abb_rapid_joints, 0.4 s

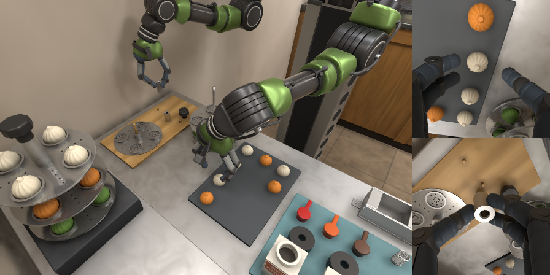R joints 3 8 103 -7 -77 -160, 559 -243 147, -6 11 -99, -92 37 9, 10, tips 0 -13 144, 12 14 146, -12 13 146. L joints -3 22 72 38 -80 109, 620 122 82, -1 0 -100, 30 -95 0, 47, tips 0 33 146, 12 -31 147, -12 -32 147. Torso joints 762. Base. Camera 876 417 575, -44 -57 -70, -77 64 -3
T_ROB_R: MoveAbsJ [2.9,8.2,103.0,-7.3,-77.0,-159.6], vmax, fine, tool0;
T_ROB_R: g_MoveTo 9.6;
T_ROB_R: Set_thumb [0.0,-13.2,143.5];
T_ROB_R: Set_index [11.5,14.1,145.5];
T_ROB_R: Set_middle [-11.5,12.9,145.8];
T_ROB_L: MoveAbsJ [-3.4,21.8,72.4,37.7,-80.0,109.3], vmax, fine, tool0;
T_ROB_L: g_MoveTo 47.1;
T_ROB_L: Set_thumb [0.0,32.6,145.6];
T_ROB_L: Set_index [11.5,-31.4,146.7];
T_ROB_L: Set_middle [-11.5,-31.8,146.9];
Set_torso [761.6];
Set_base [0.0,0.0,0.0];

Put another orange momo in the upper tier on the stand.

T_ROB_R: MoveAbsJ [2.5,9.4,105.1,-7.4,-80.4,-159.7], vmax, fine, tool0;
T_ROB_R: g_MoveTo 0.0;
T_ROB_R: Set_thumb [0.0,2.6,136.6];
T_ROB_R: Set_index [11.5,1.0,140.2];
T_ROB_R: Set_middle [-11.5,-0.7,140.5];
T_ROB_L: MoveAbsJ [-1.2,30.7,55.2,39.1,-73.9,102.7], vmax, fine, tool0;
T_ROB_L: g_MoveTo 47.0;
T_ROB_L: Set_thumb [0.0,32.1,145.6];
T_ROB_L: Set_index [11.5,-31.0,146.6];
T_ROB_L: Set_middle [-11.5,-31.3,146.8];
